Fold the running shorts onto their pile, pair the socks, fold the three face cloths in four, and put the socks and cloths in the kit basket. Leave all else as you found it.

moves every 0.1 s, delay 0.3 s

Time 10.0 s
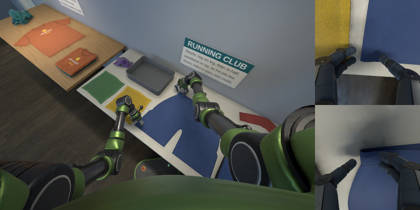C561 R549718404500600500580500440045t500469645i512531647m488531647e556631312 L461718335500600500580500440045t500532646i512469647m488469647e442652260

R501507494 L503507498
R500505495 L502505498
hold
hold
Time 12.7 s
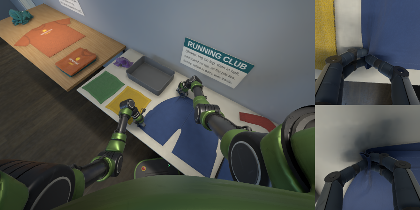C561 R551724400500600500580500440002t500492640i512512644m488512644e557633311 L465724333500600500580500440000t500505639i512491643m488491643e443652259

R503499497t500510496i500490497m500491497 L502500497t500498500i500502500m500502500
R502499497t500517492i500485494m500485494 L502500497t500488496i500509497m500509497
R502500496t500520489i500482491m500483492 L502500497t500481490i500516493m500516493
R502500497t500522487i500480490m500480490 L502500497t500478487i500519491m500519491
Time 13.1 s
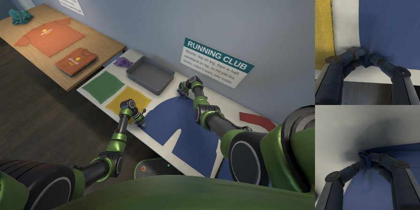C561 R552724399500600500580500440002t500491642i512511645m488510644e558633310 L466724332500600500580500440007t500512644i512488646m488488646e443652258

R503500496t500522487i500479490 L502500497t500478487i500519491m500519491
L502500497t500478486i500519490m500519490
R502500497m500480490 L502500497
Lt500478486i500519490m500519490
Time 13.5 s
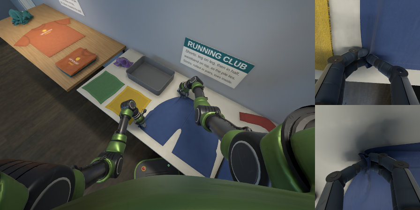C561 R553724399500600500580500440000t500493641i512510645m488509644e558634309 L466724332500600500580500440000t500506641i512493644m488493644e443652258

R501500498
hold
hold
hold
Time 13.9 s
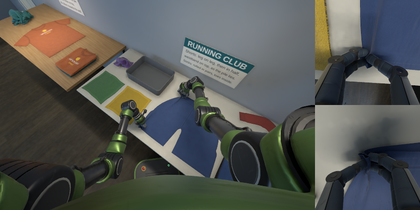C561 R554724398500600500580500440000t500493641i512510645m488509644e558634308 L467724331500600500580500440000t500506641i512493644m488493644e443652257

R500495499500500501500 L501492499501499500500
R501490498501500502500 L502483498503499501500
R502484497502500502500i500479489 L504472496505498502500
R504479496502500503500m500479490 L505465494506497503500
R505477495502500503500 L508461492506497503500
R506477495502500503500t500520488m500479489 L510461490507497502500
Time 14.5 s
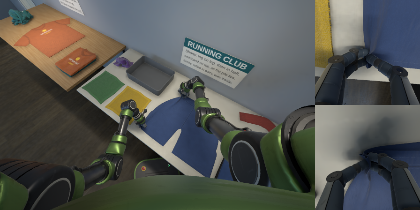C561 R554722397499600500580501440000t500495640i512510645m488509645e558635307 L467721331499600502581502441000t500505641i512494644m488493644e443652255

R507478493502500503500i500478489 L513463488507496502500
R509479493503500503500 L516465486507496501500
R510481491503500503500 L519466485506497501500
R512482490502500503500 L520468483505498501500
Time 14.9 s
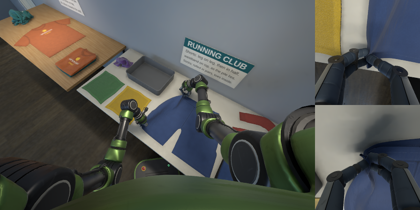C561 R556715397495600503580506440000t500495640i512510645m488509645e559639302 L470707329496599510583509444000t500505641i512494644m488493644e443654249

R512482489502500503500m500479489 L522470482504499501500
R514483489502500503500t500521488 L523472481
R514485489502500503500 L525474480502500501500
R515486489502500503500 L526476480
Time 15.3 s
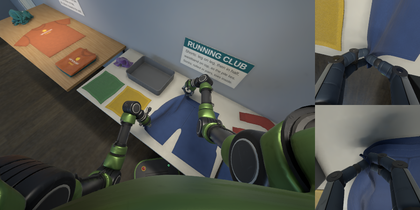C561 R559708394492599506579510440000t500495640i512509645m488509645e560642296 L477695323493598517584515448000t500505641i512494644m488493644e442654242

R513488489 L525480480501500501500
R512489489501500502500 L523483482501500500500
R510492491 L518487485
R508494493501500501500 L513491488
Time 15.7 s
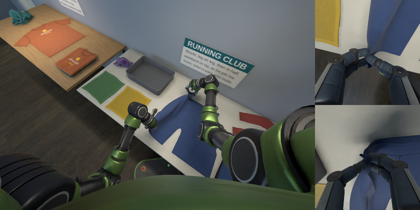C561 R564703390488599509579515440000t500495641i512509645m488509645e562644292 L486686317492598520584517449000t500505641i512494644m488493644e441654240

R504496496 L507495493
L503498496
hold
R500499499
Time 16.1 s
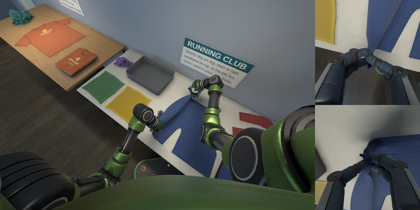C561 R568700387486599510579517440000t500495641i512509645m488509645e563645289 L492682312492598521584518449000t500505641i512494644m488493644e441654239

hold
hold
hold
hold
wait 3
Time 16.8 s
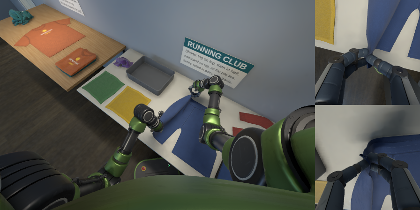C561 R568700387486599510579517441000t500495641i512509645m488509645e563645289 L493682312492598520584517449000t500505641i512494644m488493644e441654239

R502497497500500501500 L505496495500501501500
R506495494 L512493490499501502500
R512493490501500502500 L521489484499501503500
R515493488 L527488479499501504500
R517493486502499502500 L531488476499502504500
R517493485501499503500 L532489475499502503500
R518494485501499503500 L532490475499502502500
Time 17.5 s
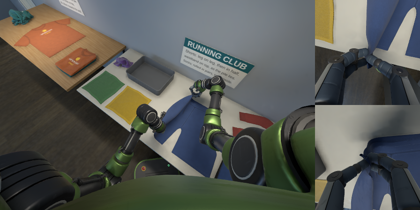C561 R570699386485598510578518441000t500495641i512509645m488509645e564646288 L497680309490598520583519448000t500505641i512494644m488493644e442654241

R518494486501500504500 L532492475
R518495486501500504500 L532494475499501501500
R518496486501499504500 L532496474
R518498485501498505500 L532498474500501500500
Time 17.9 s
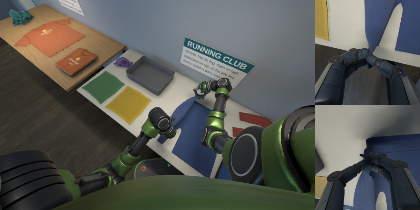C561 R576697381482598512578522442000t500495641i512509645m488509645e565647285 L508676301486597519581522446000t500505641i512494644m488493644e445654244

R518500485500497506500 L532500474
R518501486498496508500 L532501474501501498500
R518501487496494510500 L532503475501501497500
R519502487495493511500 L531505474502501497500
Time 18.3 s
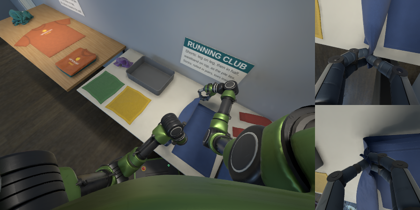C561 R583696376476596513578527443000t500495641i512509645m488509645e568647283 L520675292485597519581523445000t500505641i512494644m488493644e450653246

R519502487494492512500 L531506475502500497500
R518502486495493511500 L532507474502500496500
R518502486496494509500 L531508475502500497500
R517504485498497506500 L531509474503501498500
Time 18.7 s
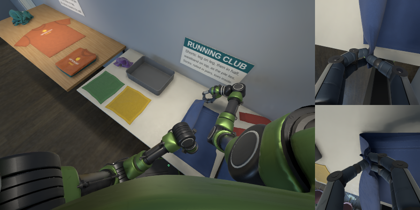C561 R589697371465593508578534447000t500495641i512509645m488509645e574644286 L531676283487597520580522445000t500505641i512494644m488493644e454653246

R517505486500499503500 L531511475505501500500
R516507486502501501500 L531513475507501504500
R516507486503502499500 L530516475509500507500
R515509486504503498500 L529519476510499509500
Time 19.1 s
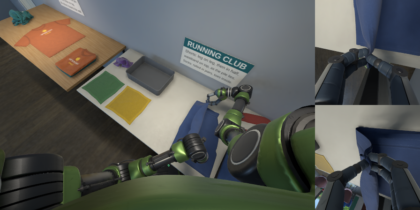C561 R596698367454589500577540451000t500495641i512509645m488509645e582639291 L543679274490597523581522445000t500505641i512494644m488493644e458652245

R514510487504503498500 L528521477510499510500
R513512487505504498500 L527523478509500509500
R513512488505504498500 L526524479507500508500
R513514488505504498500 L524527480504500506500
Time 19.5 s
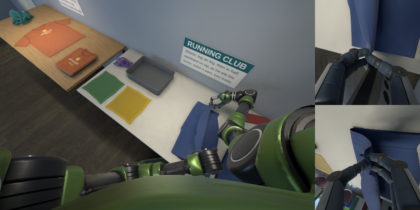C561 R602701362454588504576542450000t500495641i512509645m488509645e584639289 L554685266482593533579533448000t500505641i512494644m488493644e467650244

R511514489505504499500 L522528482500500505500
R510514490505504499500 L518528485497500504500
R508513492505504500500 L515526488495499504500
R506511494504503500500 L511521490495499503500
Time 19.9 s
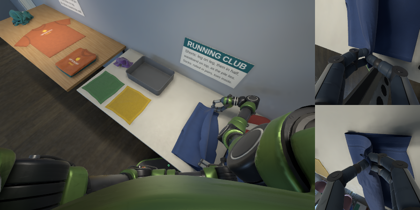C561 R606705359456589511575543449000t500495641i512509645m488509645e584641285 L562692260473587541575546452000t500505641i512494644m488493644e479646241

R503509496504502500500 L508516493495499503500
L504509495
R500501498 L501504498
hold
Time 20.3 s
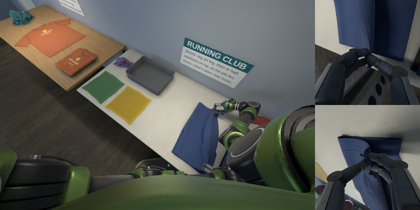C561 R610711356457588519572546449000t500495641i512509645m488509645e585642282 L569703255467587537572549451000t500505641i512494644m488493644e488641241

hold
hold
hold
hold
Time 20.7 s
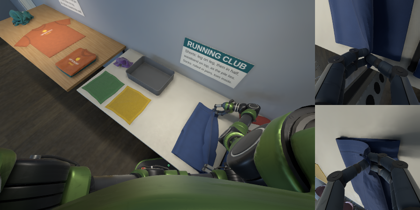C561 R610713355457588521572547449000t500495641i512509645m488509645e585642282 L570706254465587535571549450000t500505641i512494644m488493644e491639241

R500501498501501500500 L500503497
R501503497502501501500 L501508496499500501500
R502507495504502502500 L503514494
R504508495505503502500 L505518493498500502500
R504510494505503502500 L506520493498500502500
R504510494505503502500 L506520493498499502500
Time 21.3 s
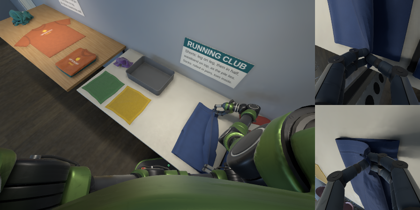C561 R611713355457588522571548449000t500495641i512509645m488509645e586642281 L571707253465587534572549450000t500505641i512494644m488493644e492639241

R504509494505503502500 L505519493498499502500
R503508495504503502500 L504517494
R502506496503502502500 L503514495498500501500
R501504497503501501500 L502510496
